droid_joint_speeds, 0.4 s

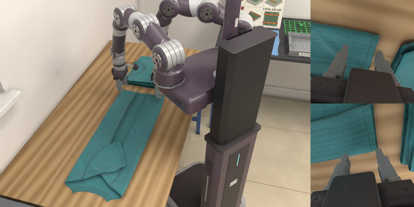R joints -43 63 12 99 -1 5 4, 332 60 64, 0 0 -100, 64 -77 0, 55. L joints 1 68 12 79 -1 21 39, 502 202 65, 0 0 -100, 63 -77 0, 55. Torso joints 832. Base. Camera -767 765 1090, 65 -40 -65, -55 -83 -4

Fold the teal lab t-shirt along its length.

[-0.02, 0.24, -0.01, -0.23, 0.00, 0.00, 0.02, 0.43, 0.01, 0.21, 0.00, -0.17, 0.00, -0.04, -0.01, 0.41, 0.000, 0.000, 0.000, 0.000]
